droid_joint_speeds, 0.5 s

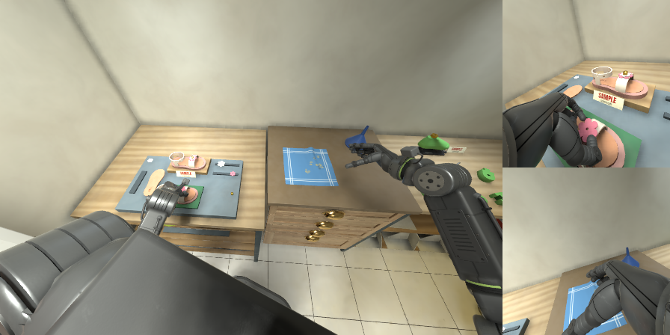R joints 36 39 -31 103 65 -51 58, 578 -106 281, 3 84 -54, 100 -6 -5, 81, tips 13 -10 103, 18 89 104, 3 90 105, -11 90 102, -24 88 86. L joints -32 13 25 128 -5 -66 82, 332 435 79, 46 -7 -88, -18 -98 -1, 17, tips 15 -19 91, 14 -58 91, 5 -38 54, -8 -35 48, -18 -34 44. Torso joints 802. Base. Camera 121 30 666, 57 26 -78, 41 -91 0

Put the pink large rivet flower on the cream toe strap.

[0.00, 0.00, 0.00, 0.00, 0.00, 0.00, 0.00, 0.00, 0.000, 0.000, 0.000, 0.000, 0.000, 0.000, 0.000, 0.000, 0.000, 0.000, 0.000, 0.000, 0.000, 0.000, 0.000, 0.00, -0.01, 0.00, -0.01, -0.01, 0.02, 0.00, 0.98, -0.001, 0.002, 0.001, 0.001, 0.000, 0.002, 0.000, 0.001, 0.000, -0.002, -0.002, -0.002, -0.001, -0.002, -0.002, 0.000, 0.000, 0.000, 0.000]
